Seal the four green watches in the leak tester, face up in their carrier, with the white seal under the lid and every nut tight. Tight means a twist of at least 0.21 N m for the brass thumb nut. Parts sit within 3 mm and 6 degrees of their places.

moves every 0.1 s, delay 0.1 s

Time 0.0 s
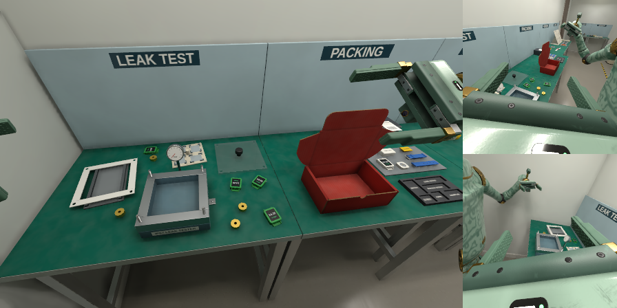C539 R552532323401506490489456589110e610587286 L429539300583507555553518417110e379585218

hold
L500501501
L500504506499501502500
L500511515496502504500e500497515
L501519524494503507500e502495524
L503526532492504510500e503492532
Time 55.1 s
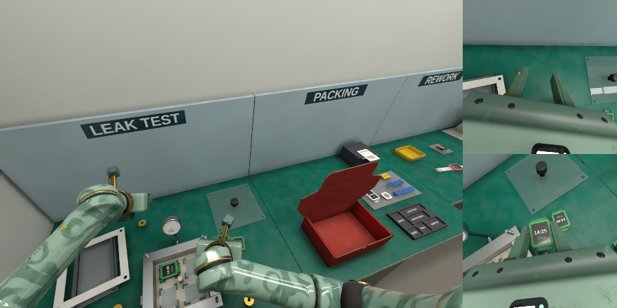C539 R491647327501576565600501498038e560616278 L427630350494577564600500509043e403598249

R457496479500483500500e482495511
R466504483500484499500e487495512
R476510487499487499500e493495511
R485513491499490500500e498497508
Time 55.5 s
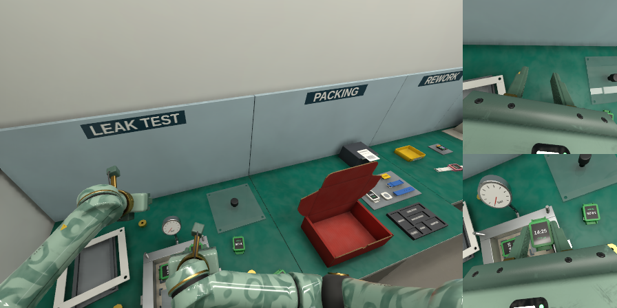C539 R473645318485575564598500522038e553614282 L427630350495577564600500509043e403598249

R492511495499493500500e500497506
R498507497e501499503
R500502499
hold
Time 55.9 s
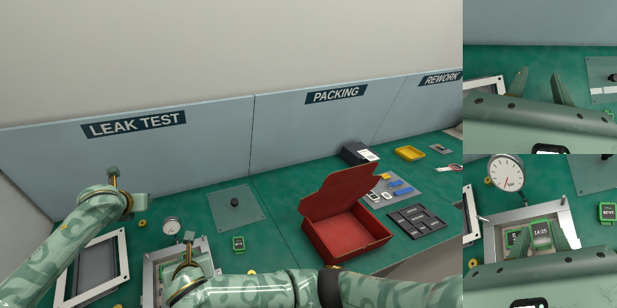C539 R469649316479576561595500532038e552613284 L427630350495577564600500509043e403598249

hold
R502506500498501496500
R503512500497502492500
R502512500496502490500
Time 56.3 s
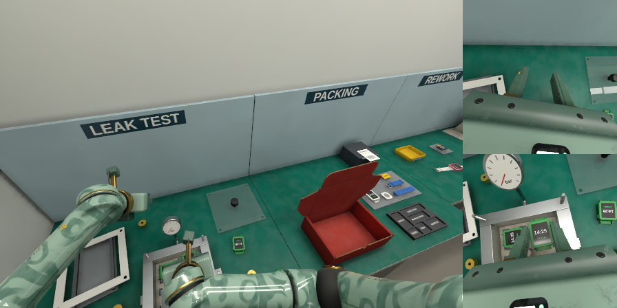C539 R469651316482578560595497531038e551613284 L427630350494577564600500509043e403598249

R500509500496501491500
R499506500498500494500
R500505500
R500503500
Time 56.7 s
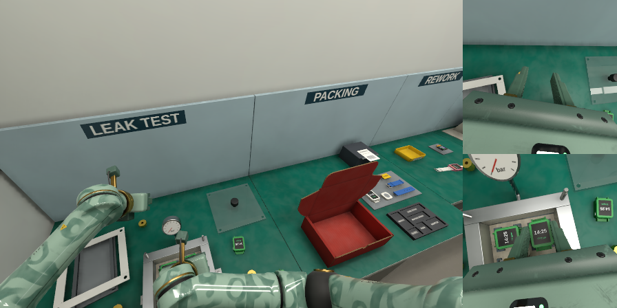C539 R469655316492582557594488531038e546613283 L427630350495577564600500509043e403598249

R500502500
R499501500
R499501501500500501500
R500501500501500505500
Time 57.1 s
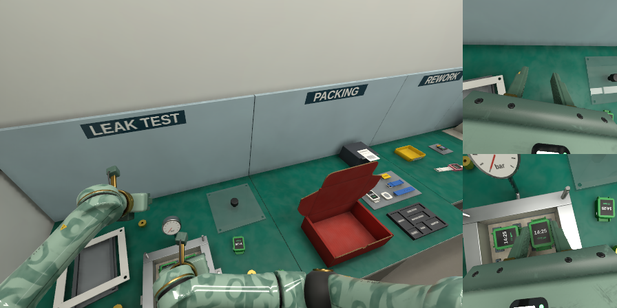C539 R469656316492582557594488531038e546613283 L427630350495577564600500509043e403598249

R501502499503500509500
R502503499504500510500
R502503499503500509500
R501501499502500505500
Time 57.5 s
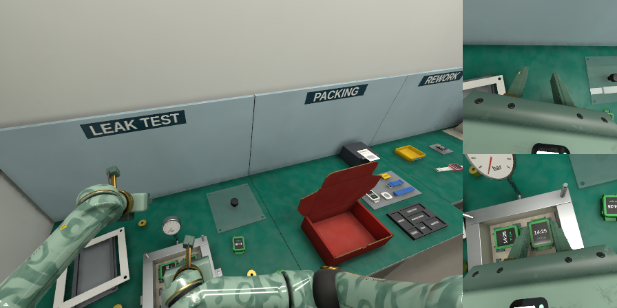C539 R469657316483578560595498530038e550613284 L427630350495577564600500509043e403598249

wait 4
R500501500
hold
hold
R500500500
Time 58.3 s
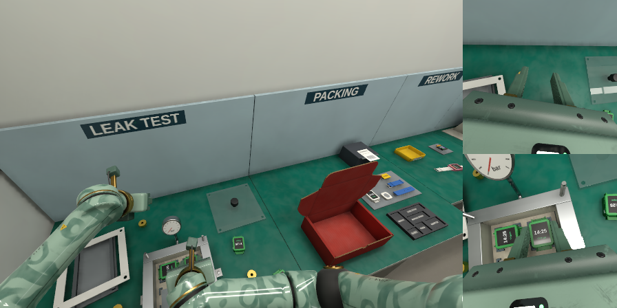C539 R470657316481577561595500530038e552613284 L427630350495577564600500509043e403598249

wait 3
R500500500500500500510 L513499505504500500500
R500501500500500500505 L526498510508500500500
L534498512510501501500
R501498500 L533497512511501501500
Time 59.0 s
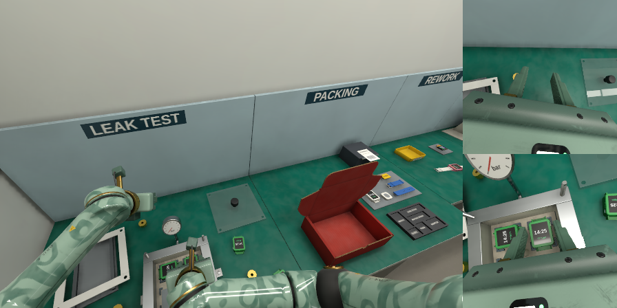C539 R470658316481577561595500530043e552613284 L432630353495573568600500508043e406600250

R500494500 L526498509509501501500
R500489500 L517498506506500500500
R500483500 L509499503503500500500
R500480499
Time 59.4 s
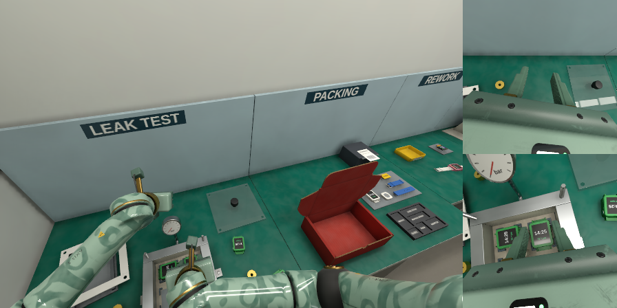C539 R470655316481577561595500530043e552613284 L442629357494564576600500507043e412602251

R500478499
R501478501
R507479505501496501500
R513479509502492501500
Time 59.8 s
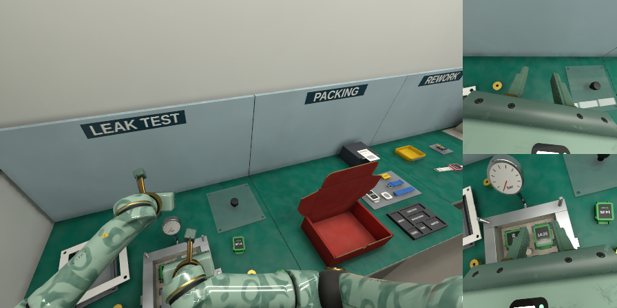C539 R470647316480577561595500530043e552613284 L443629357494563577600500507043e412603251

R520476514503488502500
R523473516504486502500
R521476514504487501500
R517480511504490501500
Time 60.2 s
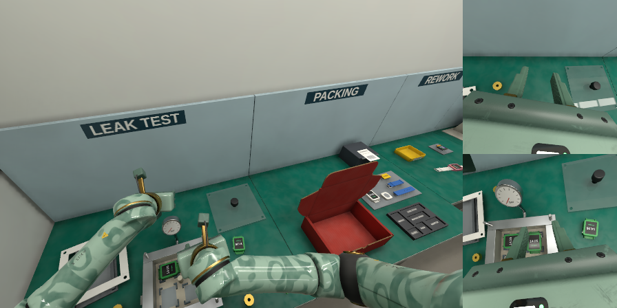C539 R477636321469573560589501545043e565609292 L443629357494563577600500507043e412603251

R512485507503493501500
R508490505502495501500
R504495503
hold
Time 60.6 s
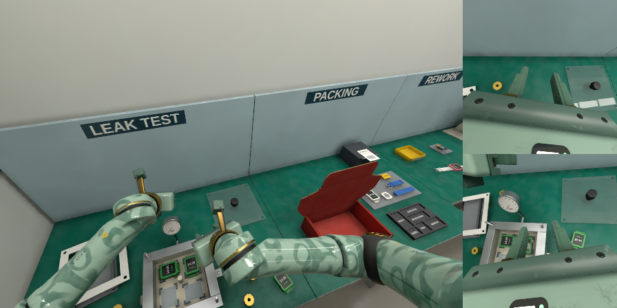C539 R482630325461570559583500555043e575603297 L443629357494563577600500507043e412603251

hold
hold
B499497500
B495489500
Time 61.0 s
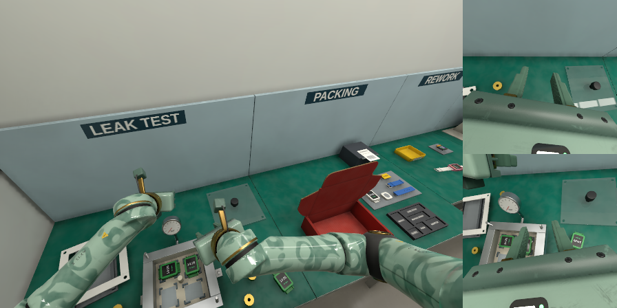C539 R483629325460570559583500556043e576603298 L443629357494563577600500507043e412603251

B489480500
R504499499 B486474500
B486473500
B489479501
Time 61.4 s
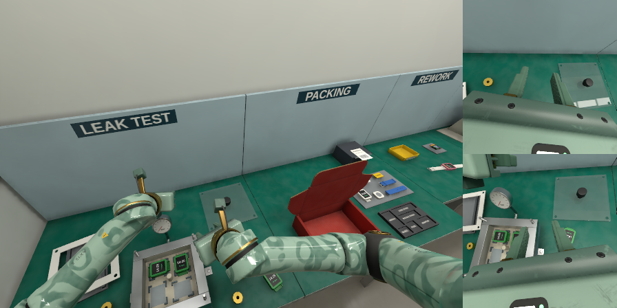C539 R483629325460570559583500556043e574603298 L443629357494563577600500507043e410603252

B494489501
hold
hold
R499500500
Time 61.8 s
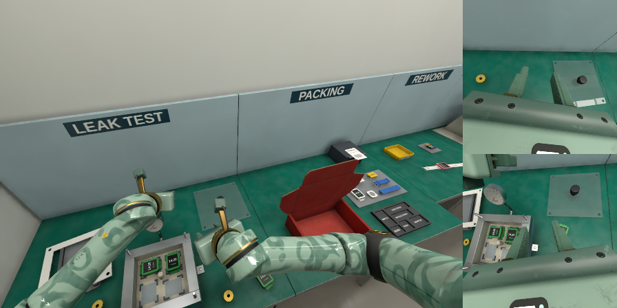C539 R483629325460570559583500556043e576602298 L443629357494563577600500508043e413603251

hold
hold
hold
hold
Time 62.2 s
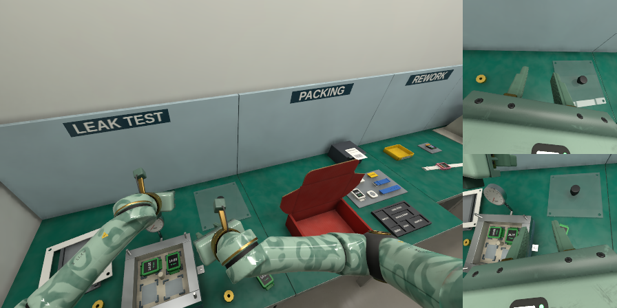C539 R483629325460570559583500556043e576603298 L443629357494563577600500507043e412603251

R511507496499500500500 L512504497498500500500
R524515493497500500519 L525508494496500500519
R536522489496500500500 L537513490495500500500
R541526486496500499500 L543518487494500500500
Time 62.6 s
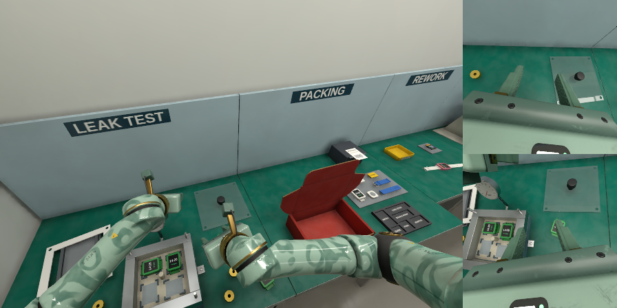C539 R489633323460571558583502556063e581602296 L450631356495566575600500507062e416603252

R543528484497500498500 L543521484494500500500
R543528483497501498500 L542523483495500500500
R542528483 L541524482495500500500
R540527483498501498500 L540525480495500500500
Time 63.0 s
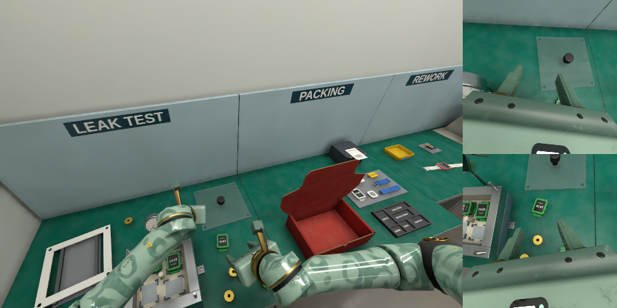C539 R507645317462575555584502555062e598596291 L468640349495572569600500507062e427607253

R535523485 L538525480496499500500
R528519487499501498500 L535525481497499500500
R521514490 L530522483498500499500
R514509493500500499500 L524518486499500499500
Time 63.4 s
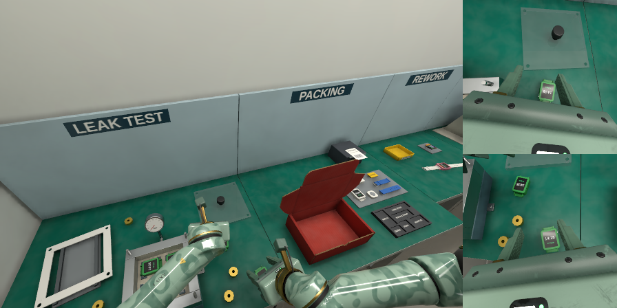C539 R521654311465576554584501554062e608591285 L483651342494576565600501508062e439610251

R507504496 L517513489499500499500
L512508492
R500500500 L506504496
hold
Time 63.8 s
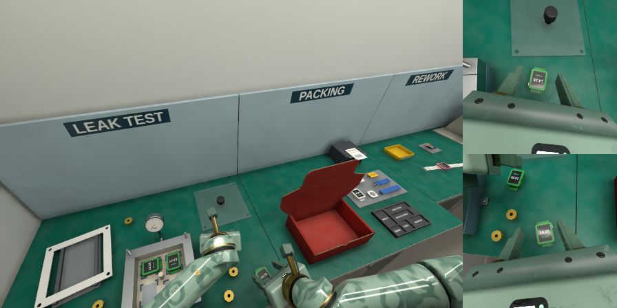C539 R524656310465577554584500554062e611589284 L490656338495576564600500508062e444611249

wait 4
L499500500
hold
hold
hold
L500509501
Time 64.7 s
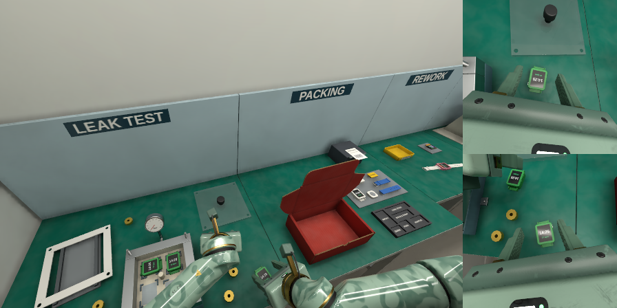C539 R524656310465577554584500554062e611589284 L490656338495576564600500508062e444611249

L500518503
L500521503500499500500
L501518502
L500513501
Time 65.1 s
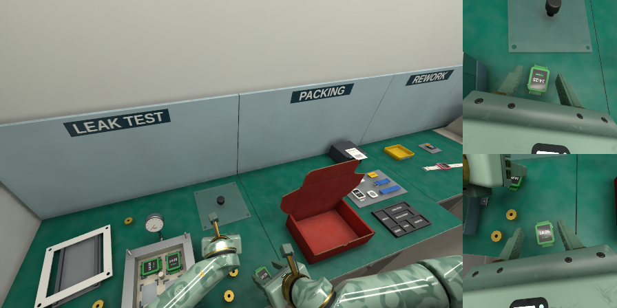C539 R524656310465577554584500554062e611589284 L491663339494576564600500509062e445610250

L500509500
L500505500
hold
hold
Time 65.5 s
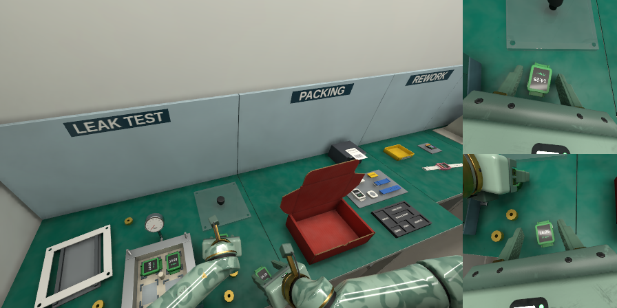C539 R524656310465577554584500554062e611589284 L490667339494576564600500509062e446610251

L500499500500500500466
hold
hold
hold
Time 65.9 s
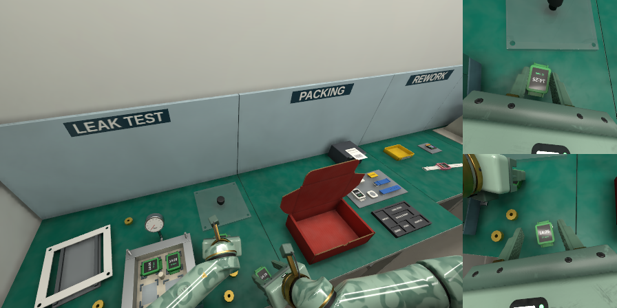C539 R524656310465577554584500554062e611589284 L490667339494576564600500509038e446610251

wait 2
L493489494500499500500
L485477489500498500500
L477467484501497500500
L473462480501496501500e483511474
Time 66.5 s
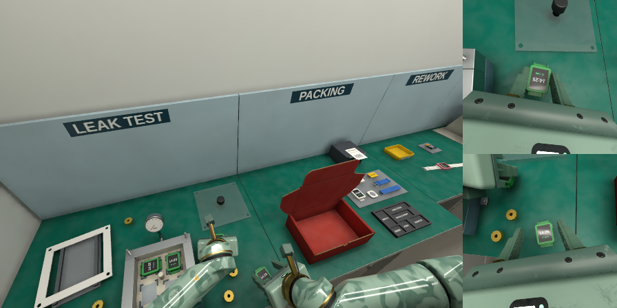C539 R524656310465577554584500554062e611589284 L487660336493576564599500511038e443612248

L468463477501495501500
L465467474501494501500
L461474472501494501500
L458482470501495501500
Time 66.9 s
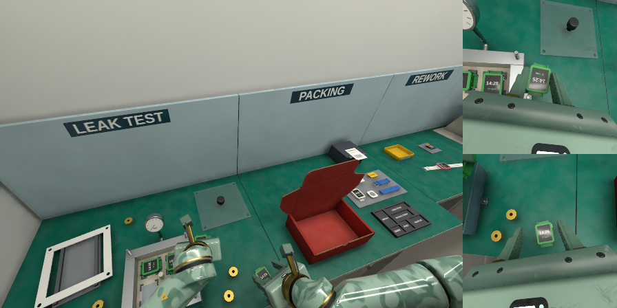C539 R524656310465577554584500554062e611589284 L473646326489575565598500518038e435616237

L457491468500495501500
L457497466499494500500
L458503466499494500500
L459509466499494501500
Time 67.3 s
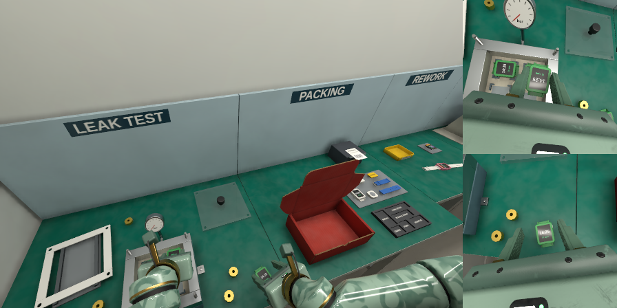C539 R524656310465577554584500554062e611589284 L456642312484575564597500525038e424617223

L466513470499495501500
L475514475499496500500
L485514482499497499500
L492512488499498499500
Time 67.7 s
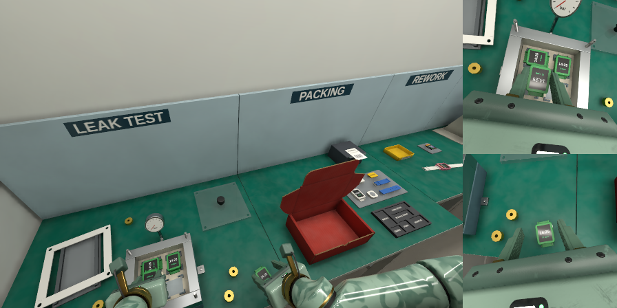C539 R524656310465577554584500554062e611589284 L444648301480576562595500531038e413615209

L497507494
hold
hold
hold
L499504499497499503500
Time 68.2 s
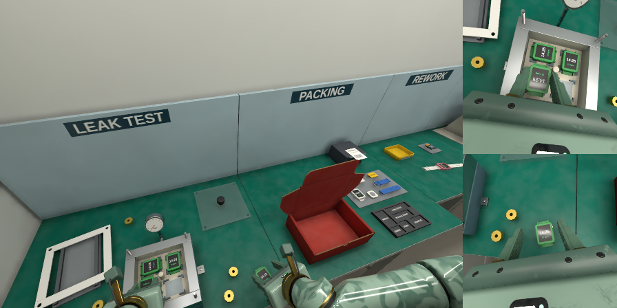C539 R524656310465577554584500554062e611589284 L442650298480576561595500532038e411613206

L499509498494499506500
L500510499492499507500
L501508500492500506500
L500506500495500503500
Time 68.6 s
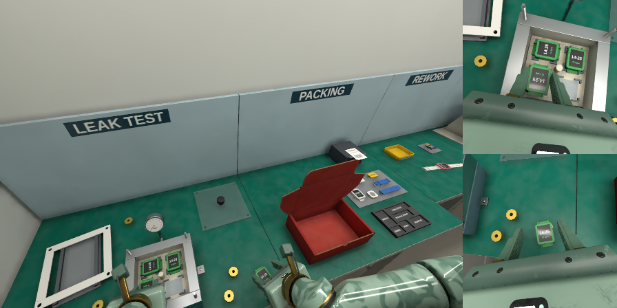C539 R524656310465577554584500554062e611589284 L442653298474579555594508533038e415615208

L500505500498500501500
L500504500
L500502500
L500501500
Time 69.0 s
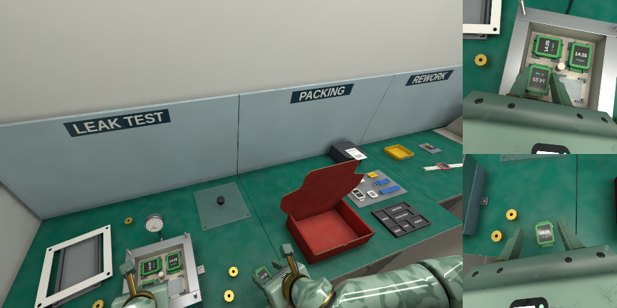C539 R524656310465577554584500554062e611589284 L442655298472581551594513532038e417616210

hold
L500501500504500497500
L500502499508500495500
L499503498509500494500
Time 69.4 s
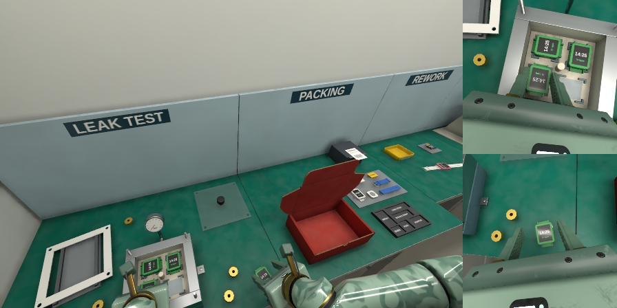C539 R524656310465577554584500554062e611589284 L442656298473580553594511532038e416616210

L499502498508500495500
L500501499505500497500
hold
hold
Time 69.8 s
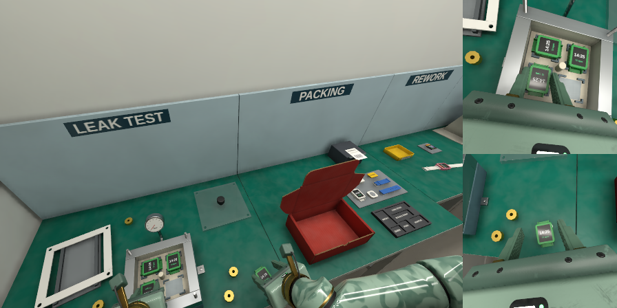C539 R524656310465577554584500554062e611589284 L442657298478575562594501533038e411613206

R500509501 L500500500500500500510
R501518503500501500500 L500500500500500500505
R501521503
R501518502 L500499500
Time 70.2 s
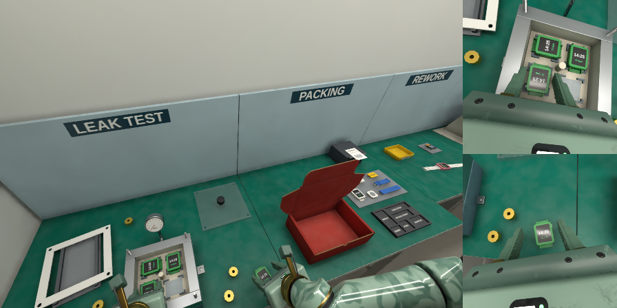C539 R524660311465577554585500553062e610591283 L442657298478576562594500533047e411613206

R500514500 L500494500
R500509500 L500489500
R500505500 L500484500
R500502500500500499466 L500479500
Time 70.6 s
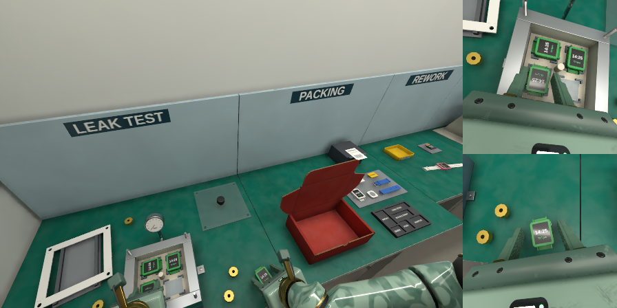C539 R524666311466577554585500553062e608593283 L442655298478575562594501533043e411613206

L500477500
R500499500 L500480500
L500488500
hold
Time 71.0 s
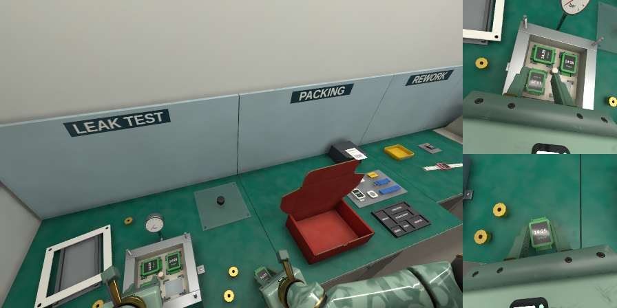C539 R524667311466577554585500553038e608593283 L442646298478576562594500533043e412614206

L499499500
hold
hold
hold
R497493500501497504500 L489499505498500500489
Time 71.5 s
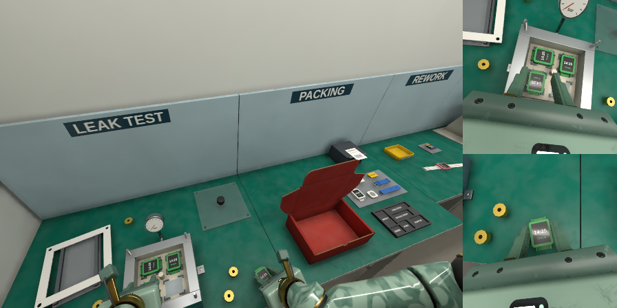C539 R524667311466577554585500553038e608593283 L442645298478576562594500533043e412614206

R493486501502493508500 L476497511497499500500
R489482502504490511500 L464497518496497500500
R487481501504488512500 L458498521495496500500e485493515
R486482500504487513500 L455499524495496499500e485492517
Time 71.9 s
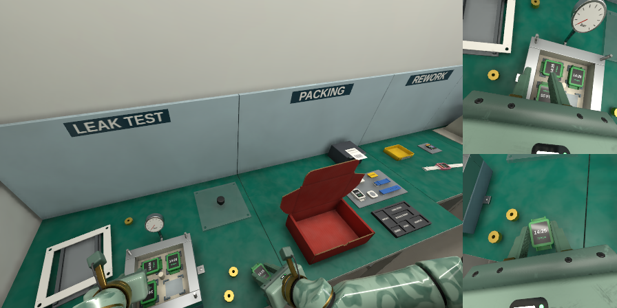C539 R521661312452570553578507562038e610590284 L431644303476578558593502536032e408612209

R486484501505486513500 L455502525496496499500
R485487500505486512500 L458506527498496500500
R484489499504485511500 L460509528499495500500
R483490498505484510500 L463513529500495499500
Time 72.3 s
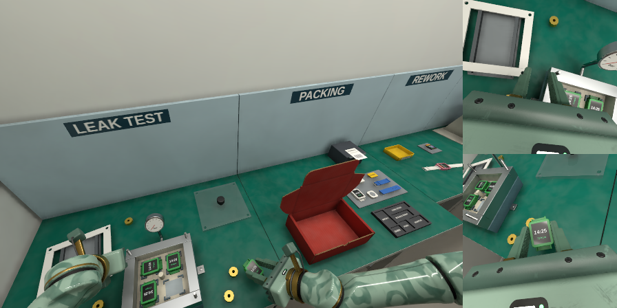C539 R514655312431556545562515577038e613586284 L412646314474581552591503541032e401608217

R481491498505484509500 L466515529501496499500
R478491496505483508500 L471515526501497499500
R475491496505482506500 L477514522501498499500
R475492496506482503500 L484511516502499499500
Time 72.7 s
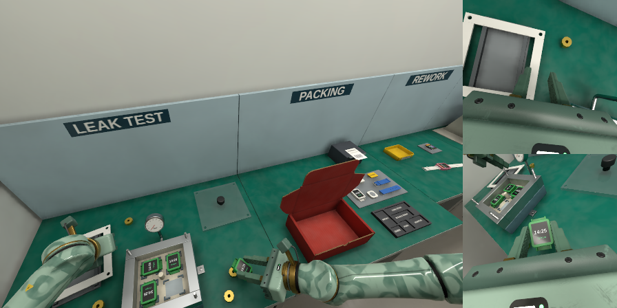C539 R506651311415544530540516590038e613588283 L399652325473582551589501546032e399605226

R474492496506482502500 L490507510502499500500
R474492495506482501500 L496503504
R474492495505482499500
R471492495505482497500e480502528 L501500500
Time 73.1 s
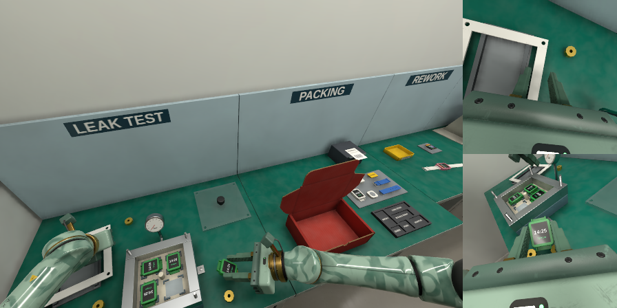C539 R495648310409540511515509598038e607594281 L395655329472581552588500547032e399604230

R469493495505482496500e476500531
R466493493505483494500e471498535 L500500500
R463493493505484492500
R460495491505485489500
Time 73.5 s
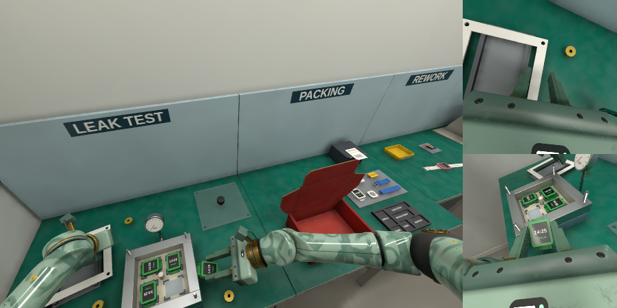C539 R481645307412546491490501600038e597594294 L395655329472581552588500547032e399604229

R460498490505487487500
R462502490505490485500
R467506490505493484500
R475509492505495485500
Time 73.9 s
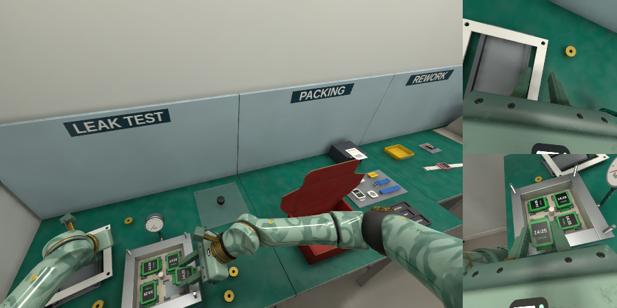C539 R464645302425562479473499596038e578594306 L395655329472581552588500547032e399604229

R484512494504497487500
R492511495503498490500
R497509497502499493500
hold
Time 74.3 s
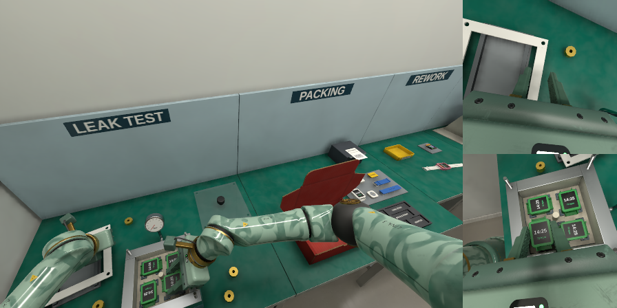C539 R458650300438576480468499595038e564593310 L395655329472581552588500547032e399604229

R500501499500500499500
hold
hold
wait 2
R499502500497501497500
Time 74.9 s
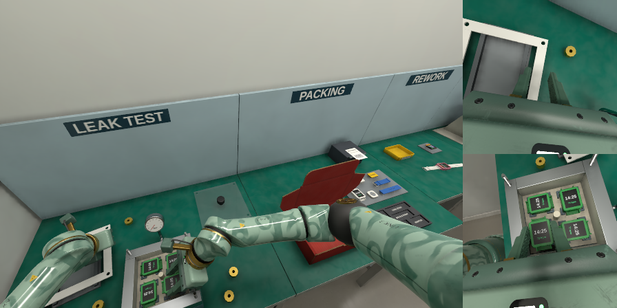C539 R458650299439577480468500595038e562593311 L395655329472581552588500547032e399604229

R498504500494501494500
R497506500493501492500
R498507500494500492500
R500506500497500494500
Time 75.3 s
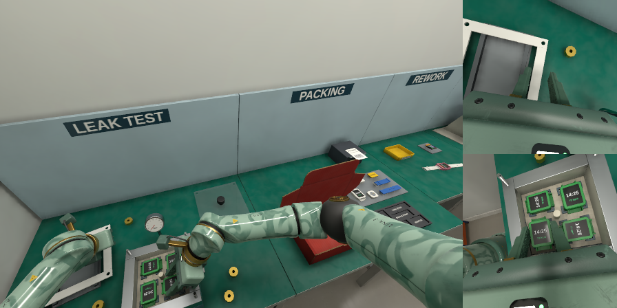C539 R457652299446580474470510595038e558592312 L395655329472581552588500547032e399604229

R500504500
R500503500
R500503500
hold
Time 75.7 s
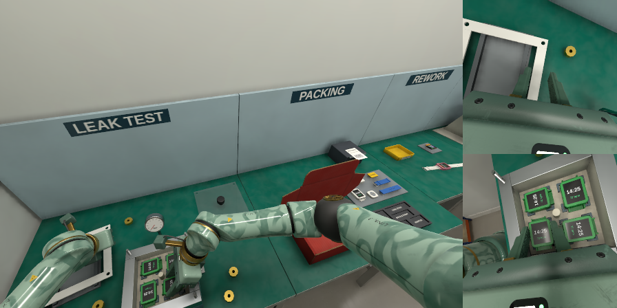C539 R457654299449581473470513595038e555592312 L395655329472581552588500547032e399604229

R500501500500500501500
R500501499502500504500
R501501499505500508500
R502502499506500509500
